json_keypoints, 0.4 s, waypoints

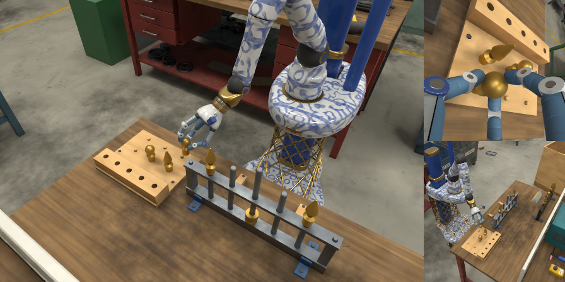R 523 -232 91, 71 -36 -61, -24 -93 27, 27, tips 0 -22 147, 19 11 146, -18 11 146. Base. Camera 1081 213 777, -61 -38 -69, -53 85 0
{"arm": {"points": [438.1, -188.2, 163.4, 528.8, -209.9, 84.3, 517.3, -253.7, 97.2], "thumb": [0.0, -21.7, 146.6], "index": [19.1, 11.1, 145.8], "middle": [-17.9, 10.6, 146.4]}, "base": [0.0, 0.0, 0.000]}

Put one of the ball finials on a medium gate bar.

{"arm": {"points": [448.6, -78.9, 239.7, 540.8, -91.4, 162.3, 538.3, -122.6, 171.2], "thumb": [0.0, -8.2, 140.9], "index": [5.2, 3.0, 139.2], "middle": [-1.9, 1.4, 138.3]}, "base": [0.1, -0.1, 0.000]}
